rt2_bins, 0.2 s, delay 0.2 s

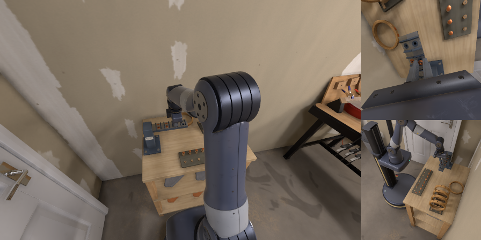R 556 77 190, 22 1 -98, -97 -3 -22, 13. Base. Head -10 43. Camera 23 140 711, 72 -12 -68, -17 -99 0

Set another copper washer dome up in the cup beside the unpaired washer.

0 128 128 126 128 128 128 255 128 128 128 128 128
